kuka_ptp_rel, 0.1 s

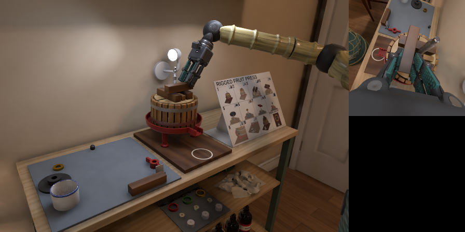R joints 107 59 85 89 123 75 -46, 814 -307 1023, 13 55 -82, 97 -24 -1, 29. Torso joints 497. Camera 227 542 1274, 56 -74 -37, -79 -62 3

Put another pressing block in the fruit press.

GRIP(19.7)
